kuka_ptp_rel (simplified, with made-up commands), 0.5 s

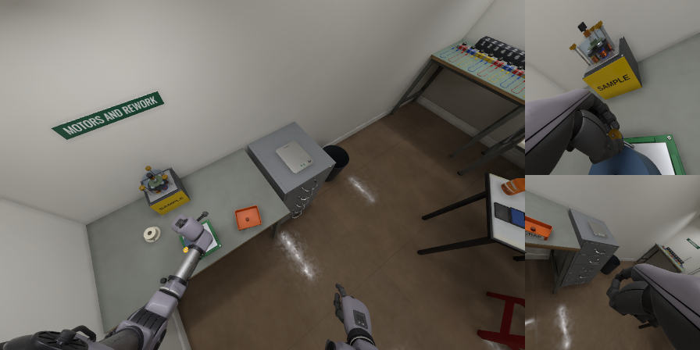R joints -44 -7 134 -2 -53 -7, 232 -252 246, 0 -1 -100, 100 0 0, 0, tips 32 78 94, 26 110 121, 5 41 64, -11 37 59, -27 36 54. L joints -9 9 78 -31 -65 91, 341 435 104, -1 0 -100, -22 -97 0, 16, tips 16 -31 124, 22 -60 125, 5 -63 125, -11 -40 60, -27 -38 55. Torso joints 702. Base. Camera 223 20 1019, 47 15 -87, 31 -95 0

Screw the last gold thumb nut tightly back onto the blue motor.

R: PTP_REL {A1 0.06, A2 0.01, A3 0.00, A4 -0.01, A5 -0.04, A6 0.01}
L: PTP_REL {A1 -9.25, A2 10.29, A3 7.47, A4 30.24, A5 28.57, A6 -56.39}
L: GRIP(1.3)
L: SET_thumb({thumb_x -1.0, thumb_y -0.8, thumb_z -0.7})
L: SET_ring({ring_x -0.1, ring_y -1.4, ring_z -2.7})
L: SET_little({little_x -0.1, little_y -1.4, little_z -3.0})
